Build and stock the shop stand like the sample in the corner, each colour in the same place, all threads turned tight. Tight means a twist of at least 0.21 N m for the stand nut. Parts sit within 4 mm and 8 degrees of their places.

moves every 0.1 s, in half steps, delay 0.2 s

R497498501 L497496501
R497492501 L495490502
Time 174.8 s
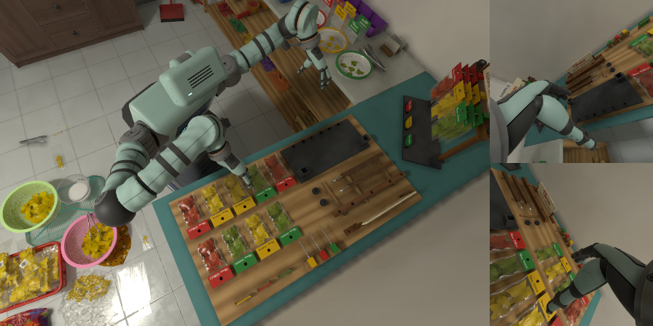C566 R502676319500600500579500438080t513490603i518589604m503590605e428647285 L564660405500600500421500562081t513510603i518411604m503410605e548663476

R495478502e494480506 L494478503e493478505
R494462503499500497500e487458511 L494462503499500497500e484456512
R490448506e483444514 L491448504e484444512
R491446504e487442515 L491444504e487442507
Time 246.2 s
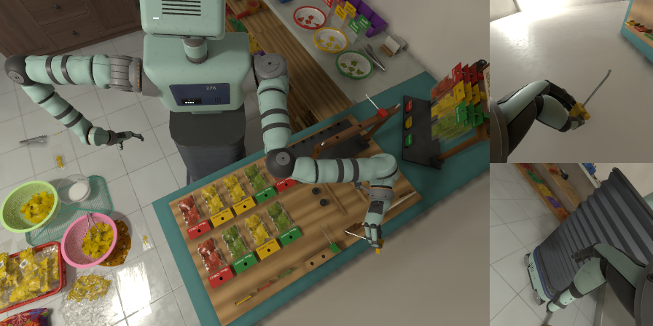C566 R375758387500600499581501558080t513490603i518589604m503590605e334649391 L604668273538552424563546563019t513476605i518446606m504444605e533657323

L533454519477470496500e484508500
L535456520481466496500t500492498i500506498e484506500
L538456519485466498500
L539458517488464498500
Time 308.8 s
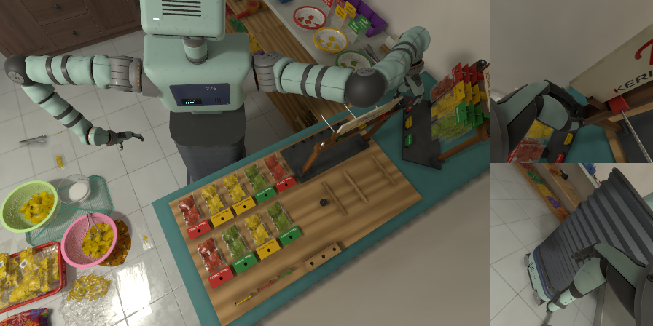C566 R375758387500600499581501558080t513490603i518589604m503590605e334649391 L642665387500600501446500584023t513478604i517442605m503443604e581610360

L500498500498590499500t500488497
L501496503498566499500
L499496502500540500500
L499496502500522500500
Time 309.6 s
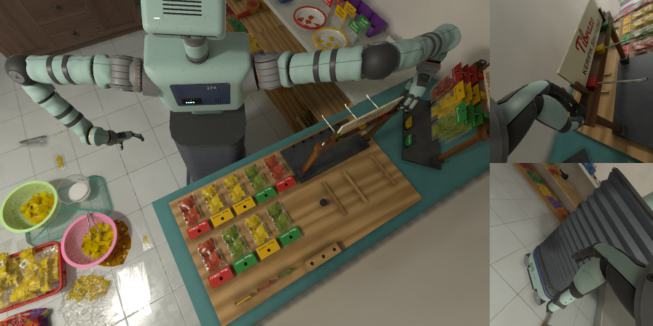C566 R375758387500600499581501558080t513490603i518589604m503590605e334649391 L643665386500600501519500598022t513478604i518442605m503444604e589610374

L498498503498492499500t500497499i500503499m500501500
L498498503500454500500t500501500i500499500m500499500
L498496503500414500500t500501500m500498500
L498496503500396500500t501502500i500498500m500497500
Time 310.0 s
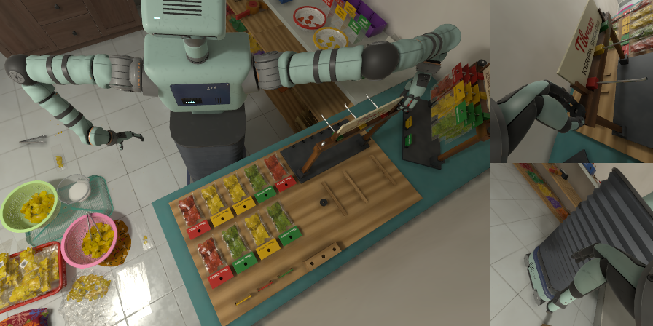C566 R375758387500600499581501558080t513490603i518589604m503590605e334649391 L643665386500600500512500599023t512478604i518442605m503444604e587609372

L497496505500392500500t501502500i500497500m500497500
L498496503500392500500t501502500
L496498503500402500500t500497500i499503500m500501501
L498498503501440498500t500495500i499505500m500503501
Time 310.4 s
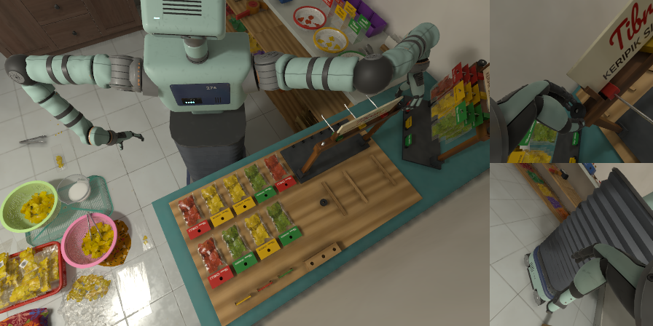C566 R375758387500600499581501558080t513490603i518589604m503590605e334649391 L642665387500600500437500578028t513481604i518439605m503441604e578611356

L501498503503486499500
L503498504502542501500t500499500i500501500m500499500
L503498504499588502500t501495499i500504499m500500499
L503498502499606502500t501489497i500507498m500502499
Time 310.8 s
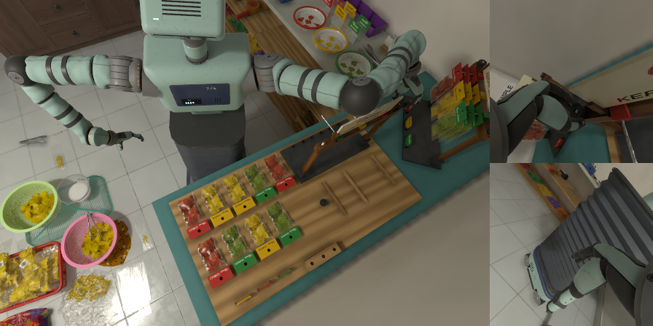C566 R375758387500600499581501558080t513490603i518589604m503590605e334649391 L642665387500600501417500555024t513479605i517441606m503443605e577613352

L502498501500608500500t501487496i500509497
L501498498498610499500i500509498
L501498498497608501500t500488497i500510498m501503500
L500498500500606500500
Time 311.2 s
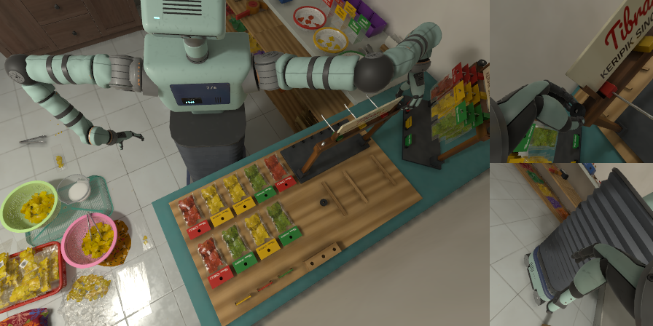C566 R375758387500600499581501558080t513490603i518589604m503590605e334649391 L642665387500600501492499600021t514477604i518441605m503444604e586609369

L500498500500600500500t500491498i500508498m500502499
L500496500498560499500t500497499i500502499m500500499
L499498502498512499500t500500499i500499500m499499500
L499498502500456500500t500501500i500498500m500498500
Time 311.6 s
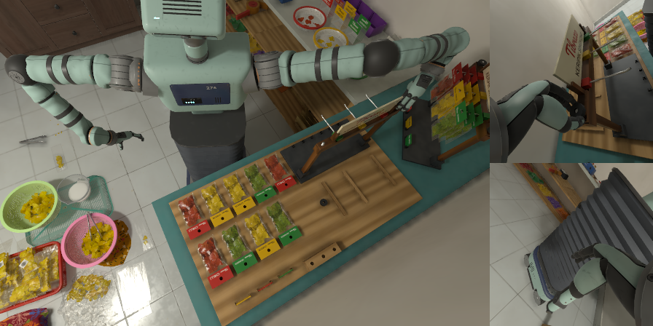C566 R375758387500600499581501558080t513490603i518589604m503590605e334649391 L643665386500600500556500583022t513477604i518441605m503444604e592612380

L498496503500412500500t500502500i500498500m500497500
L498496503500394500500t500502500i500497500m500497500
L498496503500392500500
L498496503500394500500t501502500i499499500
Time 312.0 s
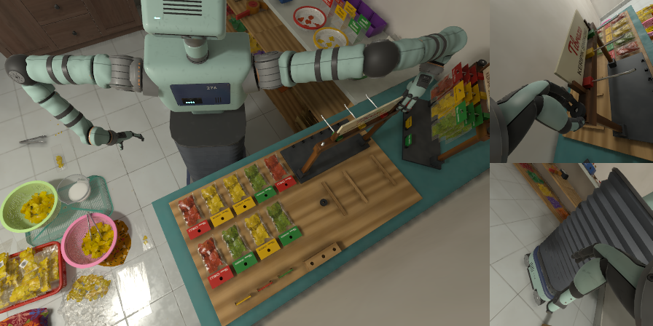C566 R375758387500600499581501558080t513490603i518589604m503590605e334649391 L643665386500600500515500599026t513479604i518439605m503442604e587609372

L498496503500394500500t500502500i499501500m500499500
L497498505502394501500
L495498504502400501500t499498501i500502500m500501501
L498498503501438498500t499497501i500505500m500504501
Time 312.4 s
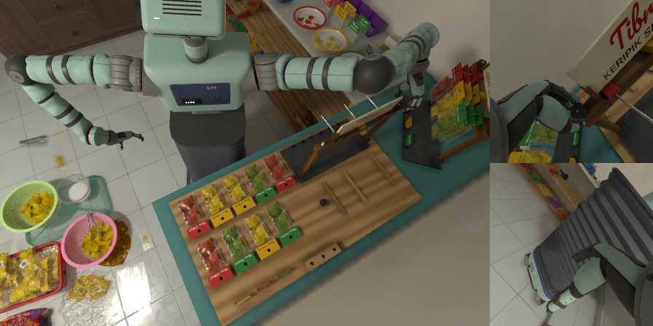C566 R375758387500600499581501558080t513490603i518589604m503590605e334649391 L642665387500600500438500578030t513481604i518438605m503440604e578611355

L501498503501488498500t500496500
L503498502500544500500t500496500i500505500m500504500
L503498502499588502500t500497499i500501499m500501499
L503498504499606502500t500492498i500505499m500501499
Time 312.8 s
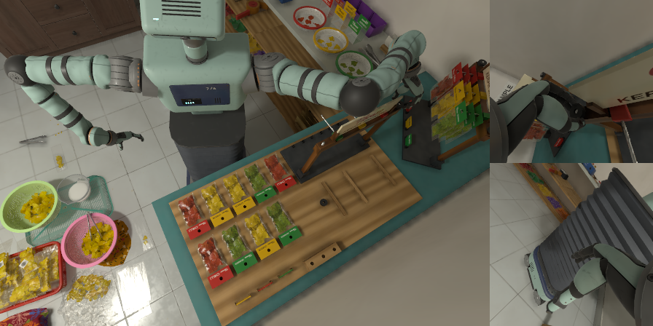C566 R375758387500600499581501558080t513490603i518589604m503590605e334649391 L642665387500600501417500555024t513479605i517441605m503443605e577613352

L502498501500608500500t500487497i500508498m500503499
L501498498498608499500t500487497i500509498
L499498497498608499500t500487497i500510498m501504499
L500498500500608500500
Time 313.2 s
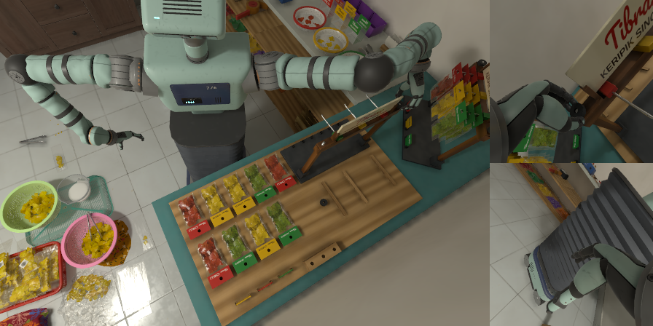C566 R375758387500600499581501558080t513490603i518589604m503590605e334649391 L642665387500600501481499598022t513477604i518441605m503444605e586609369

L500496500500600500500t500490497i500508498m500503499
L500496500500560500500t500497499i500502499m500501499
L499498502500510500500t500501500i500499500m499499500
L498498503498456499500t500501500i500498500m500498500
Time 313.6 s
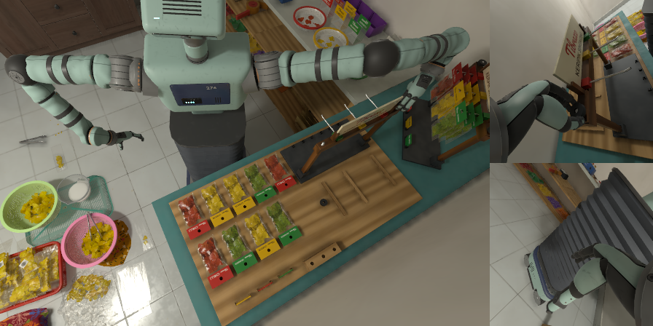C566 R375758387500600499581501558080t513490603i518589604m503590605e334649391 L643665386500600501556500583022t513477604i518441605m503445605e592612380

L498496503500412500500t500502500i500498500m500497500
L498496503500394500500t500502500i500497500m500497500
L498496503500392500500t500503500i500497500m500497500
L498496503500394500500
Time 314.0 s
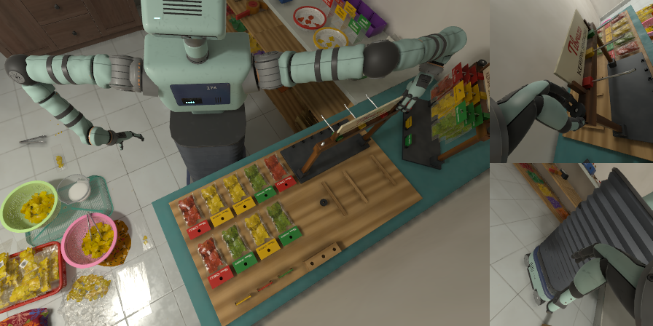C566 R375758387500600499581501558080t513490603i518589604m503590605e334649391 L643666386500600500505500600027t513480604i518439605m503442605e587610372

L498496503500394500500t500502500i499500500m500498500
L498496503500394500500i499501500
L496498503500402500500t500497500i500503500m500502501e450524422
L498498503502438501500t500495500i500505500m500504500
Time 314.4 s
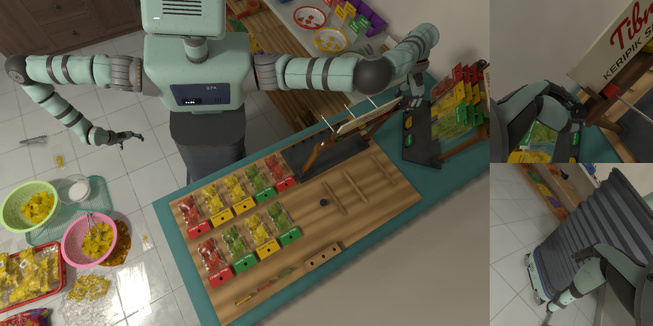C566 R375758387500600499581501558080t513490603i518589604m503590605e334649391 L642665387500600499430500571031t513482604i518437605m503440605e578611355

L500498504502486501500i500505500m500504500
L503498504500544500500t500496500i500505500m500504500
L503498502500588500500t500498500i500502500m501500500
L503500502500606500500t500493498i500505498m500501499
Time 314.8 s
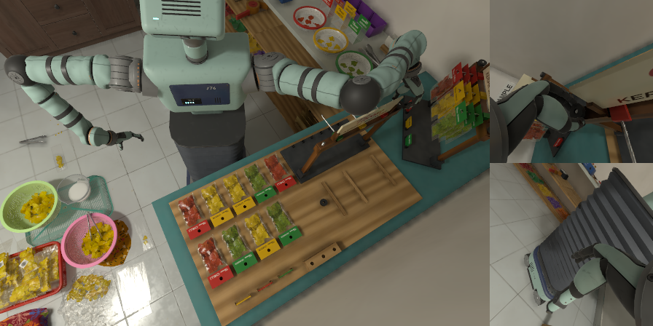C566 R375759387500600499581501558080t513490603i518589604m503590605e334649391 L642665387500600500421500561024t513479605i518441606m503443605e576612353

L502500501498610499500t500487497i500508498m500502499
L501498498498608499500t500487496m500503499
L501498498500608500500t500487496i500509498m500504499
L500498500500608500500i499510498
